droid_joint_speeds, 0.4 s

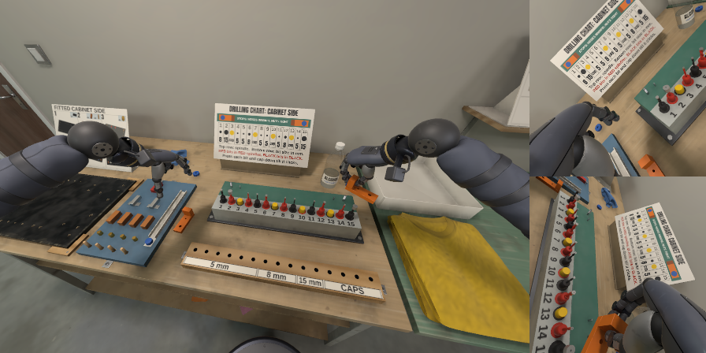R joints 64 64 -49 114 77 -73 -5, 530 -269 216, 15 -15 -98, 70 71 0, 13, tips 15 31 124, 23 59 125, 6 59 125, -10 43 56, -22 42 51. L joints 78 68 -68 112 78 -67 21, 532 273 209, 0 0 -100, -91 41 0, 96, tips 15 9 124, 24 -102 126, 6 -104 125, -10 -40 67, -22 -39 59. Torso joints 662. Base. Camera 134 0 582, 75 0 -66, -1 -100 0

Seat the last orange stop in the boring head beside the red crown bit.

[0.00, 0.00, 0.00, 0.00, 0.00, 0.00, 0.00, 1.00, 0.000, 0.000, 0.000, 0.000, 0.000, 0.000, 0.000, 0.000, 0.000, 0.000, 0.000, 0.000, 0.000, 0.000, 0.000, -0.32, -0.04, -0.13, -0.12, -0.43, 0.31, 0.27, 0.41, 0.000, -0.041, 0.001, 0.000, 0.036, 0.001, 0.000, 0.036, 0.000, 0.000, 0.000, 0.000, 0.000, 0.000, 0.000, 0.000, 0.000, 0.000, 0.000]
